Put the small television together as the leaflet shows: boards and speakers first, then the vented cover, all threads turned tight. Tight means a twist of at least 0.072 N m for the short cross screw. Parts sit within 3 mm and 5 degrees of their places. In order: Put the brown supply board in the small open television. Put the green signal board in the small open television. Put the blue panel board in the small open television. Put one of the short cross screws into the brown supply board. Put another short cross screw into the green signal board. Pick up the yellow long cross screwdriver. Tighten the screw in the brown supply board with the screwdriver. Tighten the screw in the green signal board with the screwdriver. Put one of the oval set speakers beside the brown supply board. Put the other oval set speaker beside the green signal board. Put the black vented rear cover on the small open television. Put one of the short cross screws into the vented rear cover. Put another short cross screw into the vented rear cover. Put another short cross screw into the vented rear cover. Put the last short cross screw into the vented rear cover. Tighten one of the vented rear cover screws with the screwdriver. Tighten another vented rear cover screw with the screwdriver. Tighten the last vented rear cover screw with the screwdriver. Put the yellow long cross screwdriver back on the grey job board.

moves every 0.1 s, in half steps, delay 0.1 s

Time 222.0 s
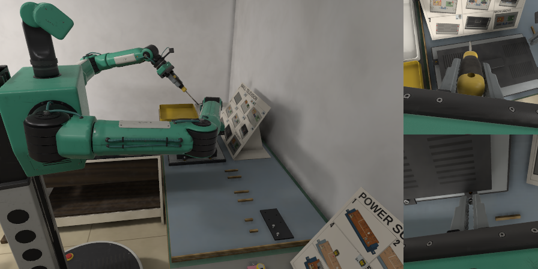C526 R511654518500600500597500522008e497591427 L471599593570571488482501402033e345582624

R500524497
R500522497
R499516499
R499510499
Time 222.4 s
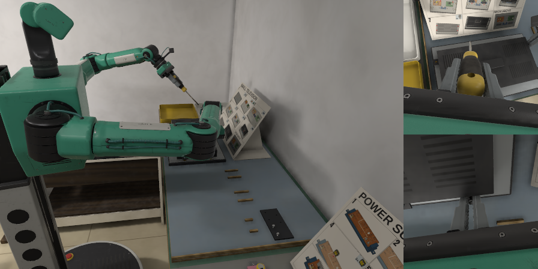C526 R512659518500600500597500522008e497593427 L471599593570571488482501402033e345582624

R499508499
R499506499
R497506497
R497504497
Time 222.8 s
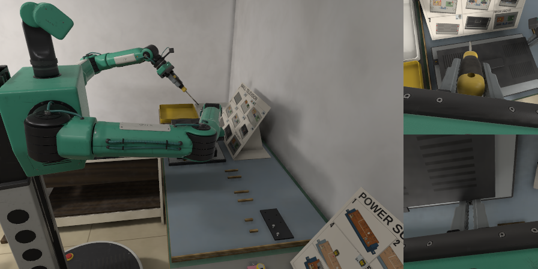C526 R511661518500600500597500523008e497594427 L471599593570571488482501402033e345582624

R496504496
R497504494
R500504494
hold
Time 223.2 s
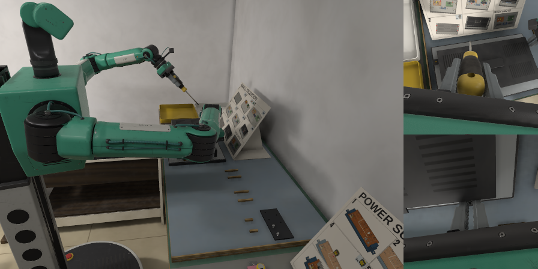C526 R511662518500600500597500522008e497595427 L471599593570571488482501402033e345582624

R503506497
R501506499500502500500
R500504500500506500500
R497504500500510500500
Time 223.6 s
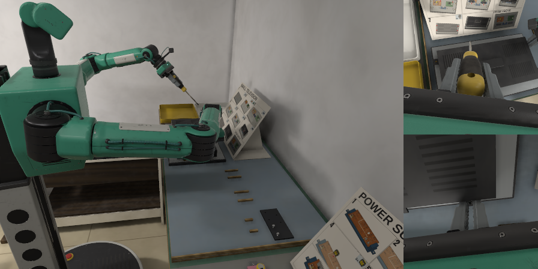C526 R511662518500600500598500522008e497595427 L470599593570570488482501402033e345582624

R496506499500510500500
R496504496501508501500
R497502494501508501500
R498502496500508500500
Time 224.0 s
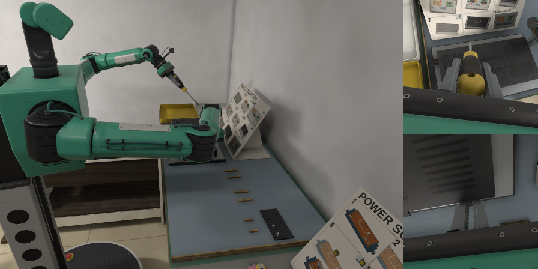C526 R511662518500600500599500516008e497595427 L471599593570571488482501402033e345582624

R498502496500508500500
R500502497500506500500
hold
hold
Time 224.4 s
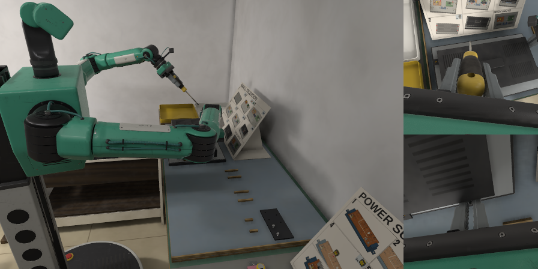C526 R511662518500600500599500511008e497595427 L471599593570571488482501402033e345582624

R500498497500500500510
hold
hold
hold
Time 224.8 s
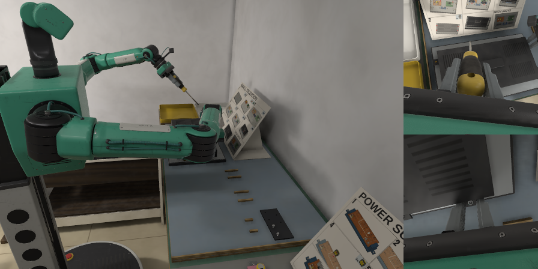C526 R512662518500600500599500511018e497595427 L471599593570571488482501402033e345582624

R497488497
R497474497
R498458496
R500448494
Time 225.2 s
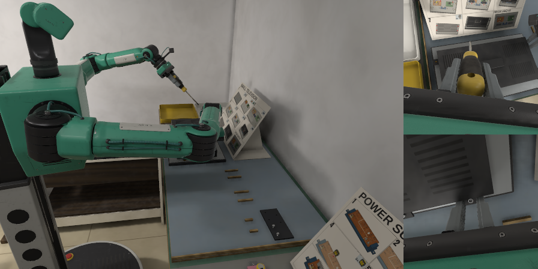C526 R511660518500600500599500511018e497594427 L471599593570571488482501402033e345582624

R510450471
R530464435
R548480399500498500500
R557490384
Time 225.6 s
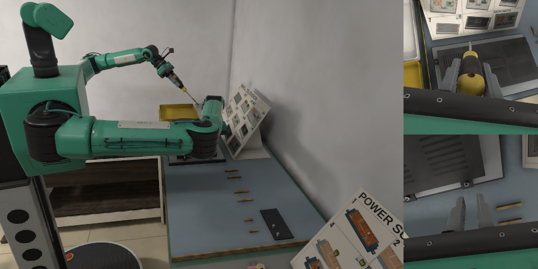C526 R514651512500600500599500511018e499589420 L471599593570570488482501402033e345582624

R558496379500498500500
R558498379
R555498379499498501500
R557498378499496501500
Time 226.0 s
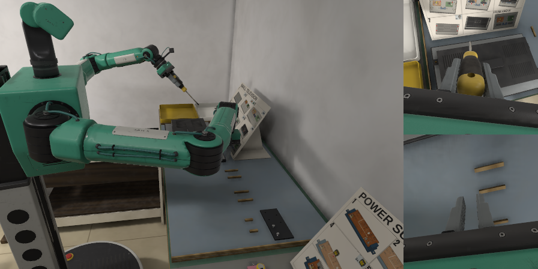C526 R526650488500600500599500512018e499588399 L471599593570571488482501402033e345582624

R557498378500496500503
R558500379
R558500379499498499500
R560498378
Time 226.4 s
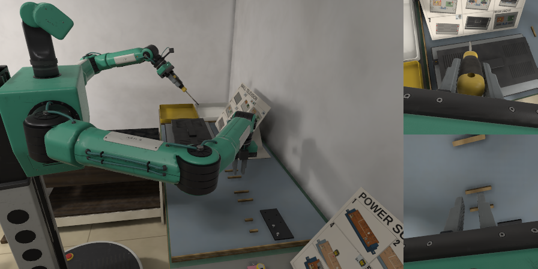C526 R538650463500600500599500514021e496588380 L471599593570571488482501402033e345582624

R558498379500498500500
R555498379500498500500e480494448
R557500381499498499500e483492460
R557498381499498499500 Le507502501
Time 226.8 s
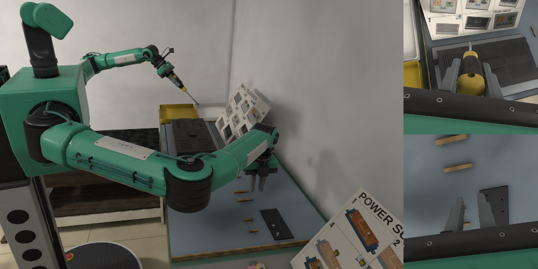C526 R551650438499600500599501516021e491587367 L471599593570571488482501402033e345582624

R548516399
R532544431500498500500
R516554466
R504550487e503514508
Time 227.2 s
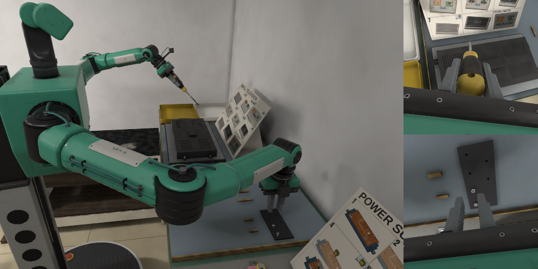C526 R561654418499600500599500517021e488589360 L471599593570571488482501402033e345582624

R500530497
R497512500
hold
hold
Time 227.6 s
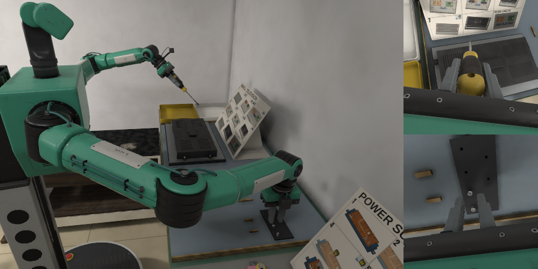C526 R561661416500600500598501518021e488591361 L471599593570571488482501402033e345582624

hold
R499512501
R497528503
R496532502
R499524499
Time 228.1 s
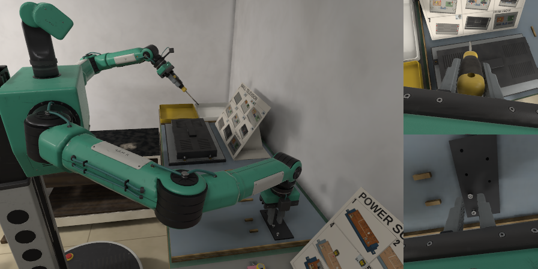C526 R561664416500600500598500518021e488592361 L471599593570571488482501402033e345582624

R499512499
hold
hold
R499498499499500499479
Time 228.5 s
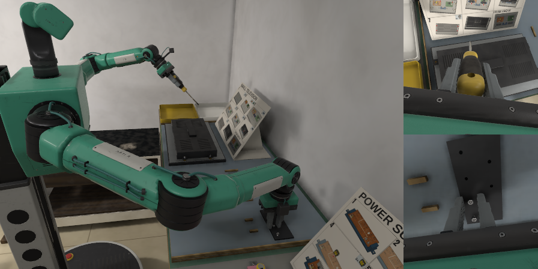C526 R561668416500600500598500518021e488594362 L471599593570571488482501402033e345582624

hold
hold
hold
hold
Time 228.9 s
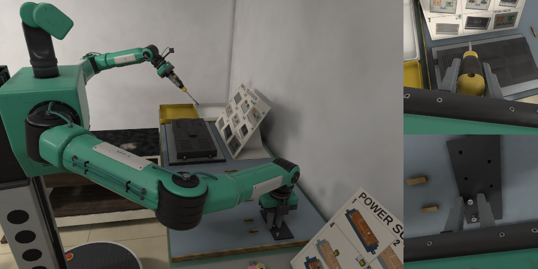C526 R561668416500600499598500517018e488594362 L471599593570571488482501402033e345582624

hold
hold
hold
R499472499
R497444497
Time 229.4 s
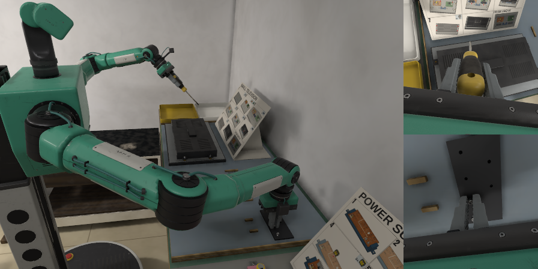C526 R561667416500600499598500518008e488594362 L471599593570571488482501402033e345582624

R494408492
R488392478
R477396446
R465418415501500501500
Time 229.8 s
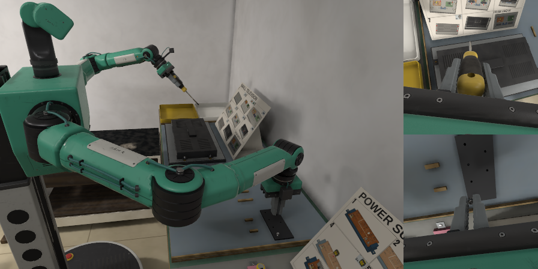C526 R560648413501600499598500518008e487587358 L471599593570571488482501402033e345582624

R463440405
R466454413
R475472436
R483480460
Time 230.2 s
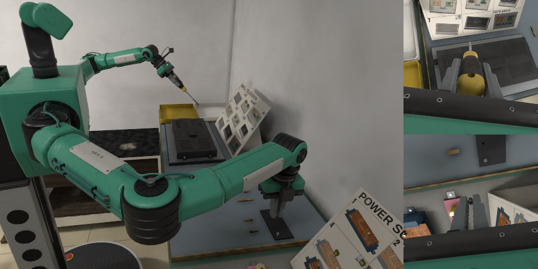C526 R553637395500600500598500518008e477583344 L471599592570571488482501402033e345582624

R491490480
hold
hold
hold
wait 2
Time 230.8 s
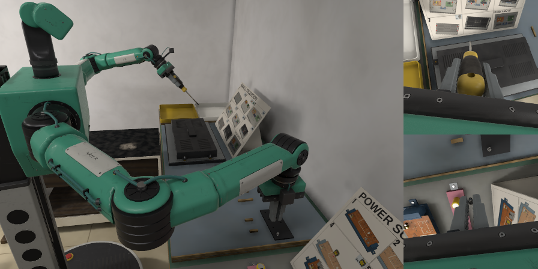C526 R552635392500600500598500518008e474582340 L471599593570571488482501402033e345582624

hold
R497498500
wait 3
B501503504
B504512516
R497496503 B508524533
B512536549
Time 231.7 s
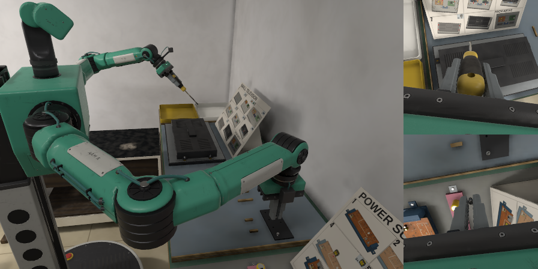C526 R553636396500600501598500519008e476582344 L468599595570571490484502401033e342582625

B514545561
B515550568
R496496499499500499500 B515550568
B514546563
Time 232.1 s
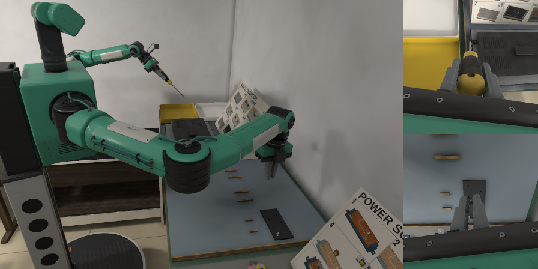C526 R559635449500600500594500535008e493582383 L443600631571571501500501400033e314582638

B512539553
B509528540
B505516522
hold
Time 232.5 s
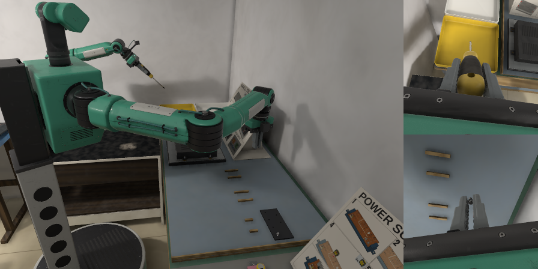C526 R557635497500600499587500550008e502582421 L413599659570570511515501401033e285582645

hold
hold
hold
hold
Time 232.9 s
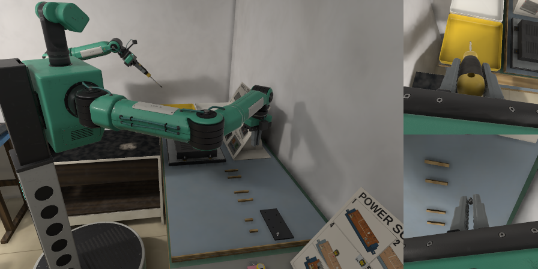C526 R557635498500600500586500550008e502582424 L412599659570571513517502401033e283582646

hold
hold
hold
hold
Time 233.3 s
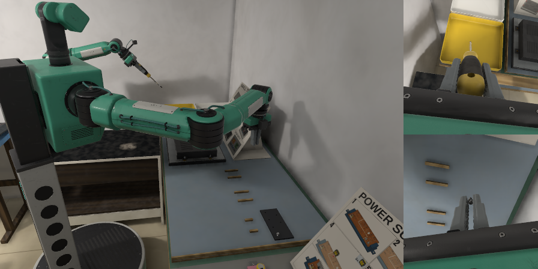C526 R557635500500600500586500551008e502582424 L411599660570571513517501401033e283582646

hold
R494476503
R491458513
R475468545500504500500
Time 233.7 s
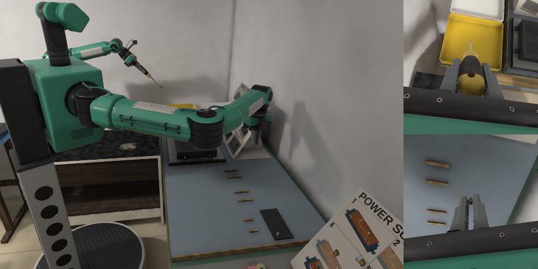C526 R557634499500600500586500550008e502582424 L412599660570571513517501401033e283582646

R454494578500506500500
R444508601500506500500
R439512610500508500500
R439514610500508500500
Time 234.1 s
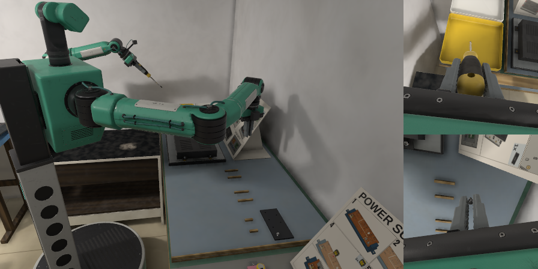C526 R549631514500600500588500548008e505581432 L412599660570571513517501401033e283582646

R437514608501508501500e518502583
R439512610501508501500e514500587
R439512610503508500500e510502592
R439512610501508499500
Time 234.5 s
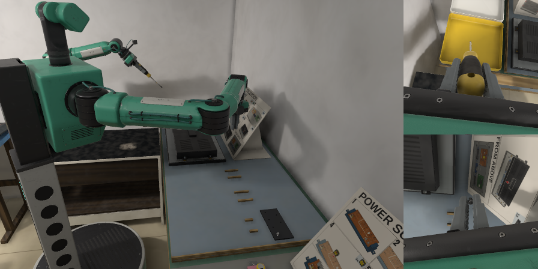C526 R537634537500600499591500542008e508582449 L412599660570571513517501401033e283582646

R439512610500508500500
R439514610500508500500
R440514608503508500500
R438512607503508500500
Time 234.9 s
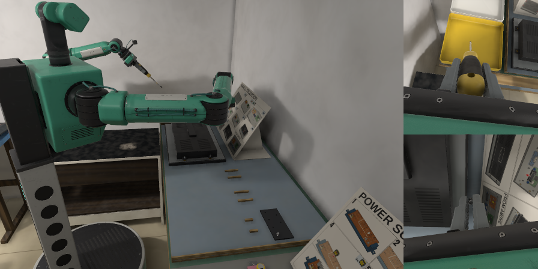C526 R524637560500600499593500537008e509583469 L412599660570571513517501401033e283582646

R438512607501508501500
R437512608500508500500
R440514608501506499500
R440512608501506499500
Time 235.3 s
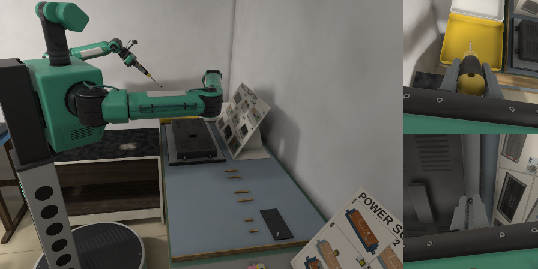C526 R512640584499600499595501531008e504585491 L411599660570571513517501401033e283582646

R441512607503508500500
R440512605503508500500
R444516598501508499500
R457530575
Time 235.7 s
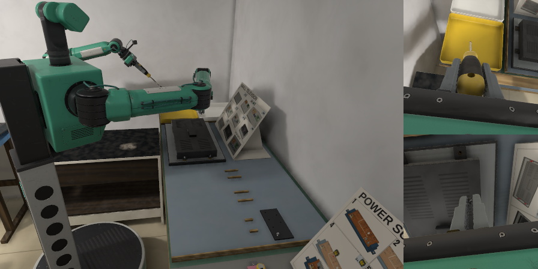C526 R499643607499600500597501526008e494586514 L411599660570571513517501401033e283582646

R473544549501504499500
R489548520
R497536503
R501518496
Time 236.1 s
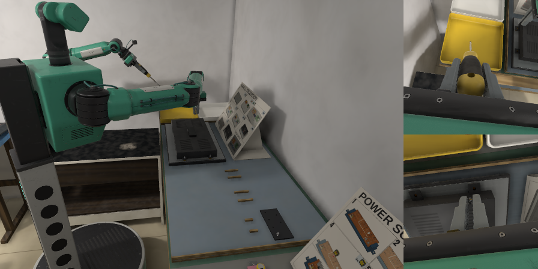C526 R493651619500600499597500523008e484590526 L411599660570571513517501401033e283582646

hold
hold
R498498496
R500500497
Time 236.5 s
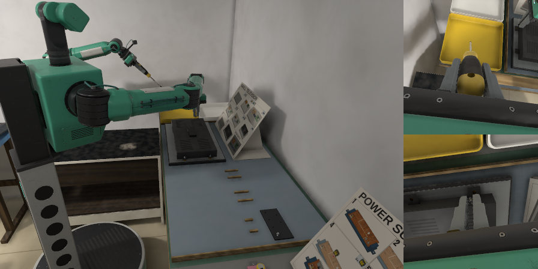C526 R493654619500600500597500523008e484592526 L411599660570571513517501401033e283582646

R506502497
R511506497
R508516497
R503524497
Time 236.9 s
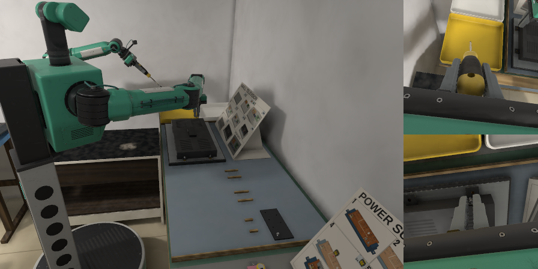C526 R494655619500600500597500523008e484592527 L411599660570571513517501401033e283582646

R500522497
R500518497
R500512497
R500508497
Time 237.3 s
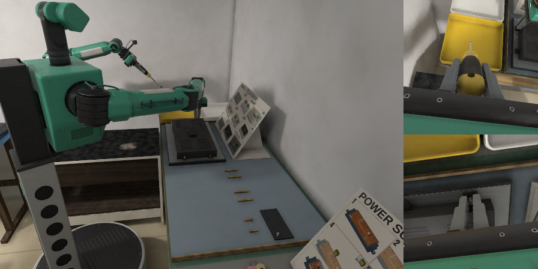C526 R494660619500600500597500523008e483595527 L411599660570571513517501401033e283582646

R500504497
R497504497
R497502497
R496500496
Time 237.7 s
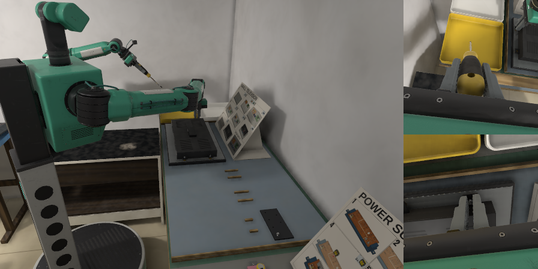C526 R494662619500600500597500523008e482595527 L411599660570571513517501401033e283582646

R497502494
R500502494
R501504496
hold
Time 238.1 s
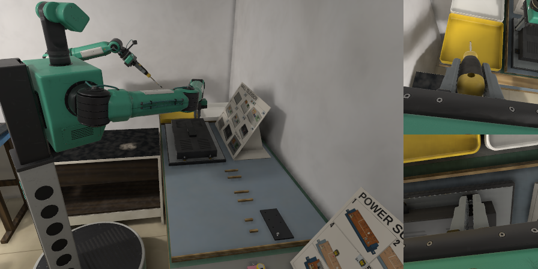C526 R494662619501600500597499523008e483595527 L411599660570571513517501401033e283582646

R501504499500504500500
R500504500500506500500
R497506500500508500500
R496506499500508500500
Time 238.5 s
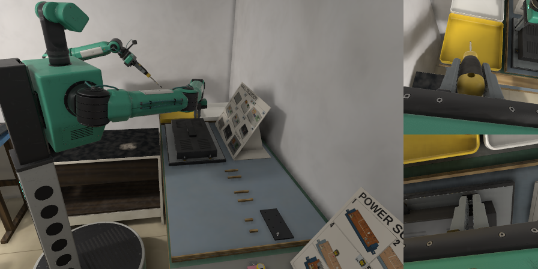C526 R494662619500600500598500521008e482596527 L411599660570571513517501401033e283582646

R496504496501510501500
R497504494501510501500
R498502496500508500500
R498502496500508500500
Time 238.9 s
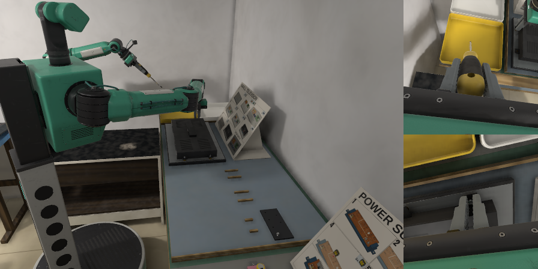C526 R494662619500600500599500514008e483596527 L412599660570571513517501401033e283582646

hold
hold
R500498497500500500510
hold
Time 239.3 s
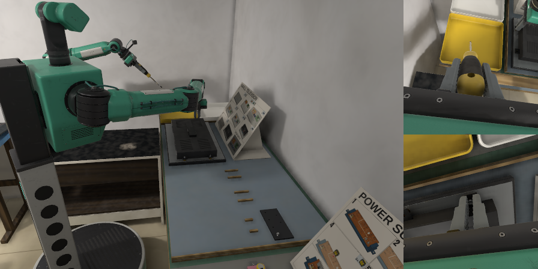C526 R494662619500600500599500511008e483596527 L411599660570571513517501401033e283582646

hold
hold
R498494496
R498482496
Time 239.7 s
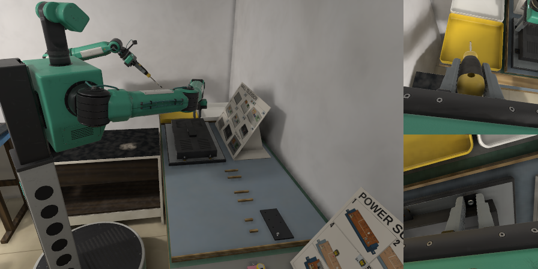C526 R494662619500600500599500511018e483596527 L411599660570571513517501401033e283582646

R498466496
R500450494
R502446486
R514456453
